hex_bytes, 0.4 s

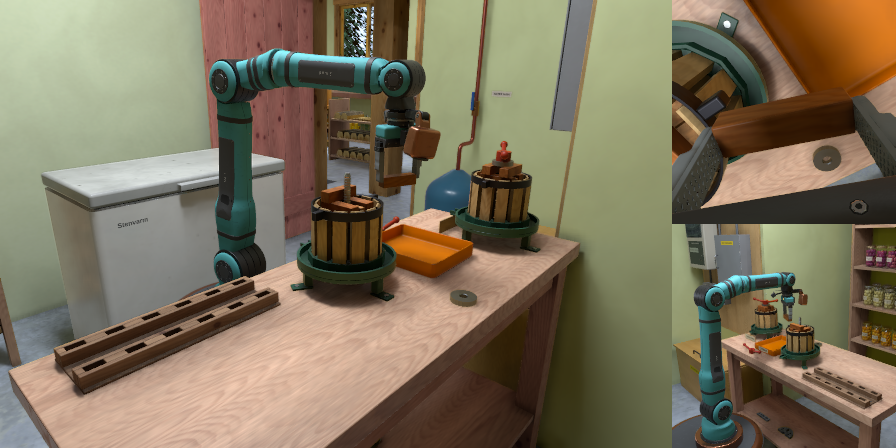R 152 255 1128, 0 100 0, 90 0 44, 93. Base. Camera 500, 0 32 95, 100 0 0

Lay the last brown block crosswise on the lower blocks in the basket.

6713EE7017FB7FF5103E8800800800
